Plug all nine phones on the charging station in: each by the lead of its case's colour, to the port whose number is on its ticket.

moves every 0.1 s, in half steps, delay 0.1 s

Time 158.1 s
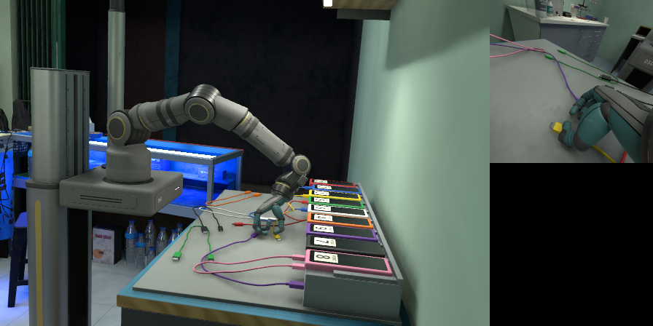C510 R524597532518586453402514486006t514526591i515552591m506537562e474515555

R506500499
R504500500
R506502499
R505502502
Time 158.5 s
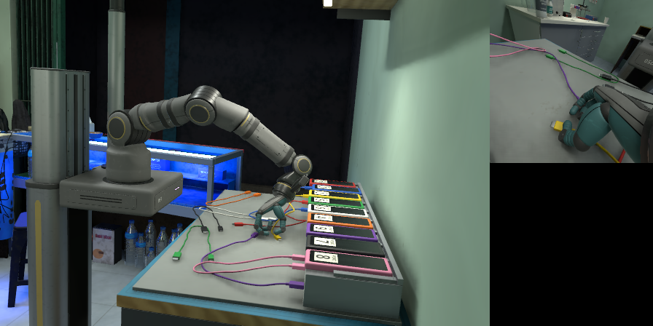C510 R525597532518586452402514487006t514526591i515552591m506537562e475516556

R505502502
R507502501
R506502499
R506502499
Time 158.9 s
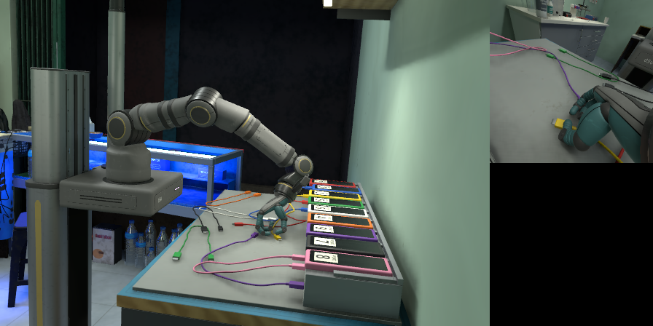C510 R526598533518586452402514486005t515527590i515552591m506537562e475517556

R504504500t500499501
R504504500
R504504500
R506506499
